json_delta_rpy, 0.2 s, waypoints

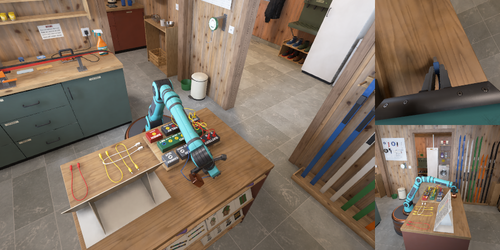R 876 267 61, -9 48 -87, 98 20 0, 12. Base. Camera 1442 -65 979, -71 20 -67, 23 97 4

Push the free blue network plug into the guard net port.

{"arm": {"position": {"x": -0.1, "y": 0.0, "z": -0.1}, "rotation": {"roll": 0.0, "pitch": -0.1, "yaw": 0.0}, "grip": 0.00}, "base": {"forward": 0.1, "left": 0.1, "turn_left": 0.0}}
